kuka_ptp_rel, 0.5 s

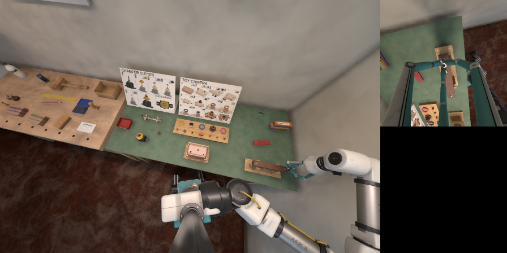R joints 82 141 -65 114 -76 99 38, 118 -592 1023, 2 -4 -100, -48 88 -4, 10, tips 0 -11 198, 10 6 199, -11 5 198. Torso joints 280. Base. Head -8 66. Camera 115 -18 1782, 41 -5 -91, -13 -99 -1

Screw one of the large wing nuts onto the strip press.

PTP_REL {A1 0.86, A2 0.51, A3 -3.91, A4 1.32, A5 -1.82, A6 -2.96, A7 -0.03}
GRIP(0.0)
SET_index({index_x -1.4, index_y 0.4, index_z -0.6})
SET_middle({middle_x 1.3, middle_y 1.0, middle_z -0.1})
